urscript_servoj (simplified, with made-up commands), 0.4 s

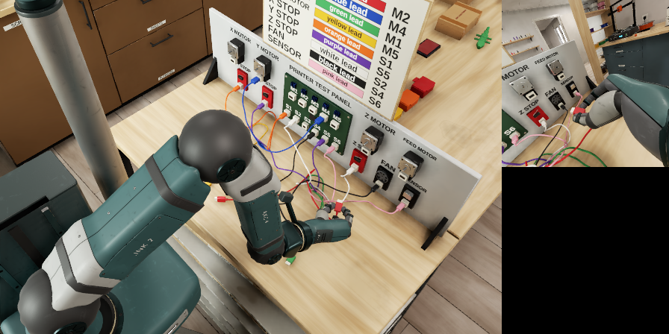R joints -76 47 125 -61 72, 163 569 125, -40 79 -47, 89 45 0, 5, tips 17 31 125, 16 58 125, 7 44 67. Torso joints 751. Base. Camera 450 39 1009, -46 41 -78, 67 74 -1
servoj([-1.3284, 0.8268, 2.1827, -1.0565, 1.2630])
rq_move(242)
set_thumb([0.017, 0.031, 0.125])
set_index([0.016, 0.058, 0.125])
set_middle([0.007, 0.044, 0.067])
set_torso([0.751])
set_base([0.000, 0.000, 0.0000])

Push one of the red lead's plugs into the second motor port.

servoj([-1.3655, 0.9890, 2.1824, -1.1673, 1.2090])
rq_move(255)
set_thumb([0.016, 0.036, 0.124])
set_index([0.017, 0.052, 0.124])
set_middle([0.007, 0.043, 0.068])
set_base([0.000, 0.000, 0.0001])
